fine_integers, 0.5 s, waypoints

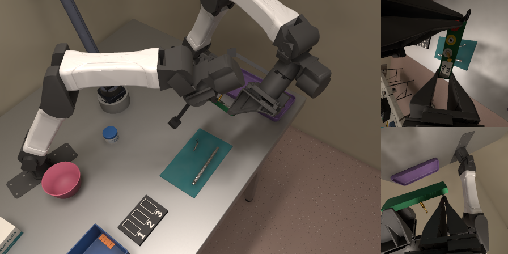R 297 141 996, -42 77 -47, -90 -30 31, 4. L 381 145 961, -10 -68 -72, -20 73 -66, 25. Camera 710 -277 1604, -46 38 -80, 69 73 -4
29707,14090,99576,-18322,15905,13550,365,38146,14463,96121,2232,-27577,10805,2549

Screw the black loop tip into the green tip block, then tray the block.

29940,13500,99426,-18388,15950,13484,0,38132,14443,96154,2226,-27557,10837,1549
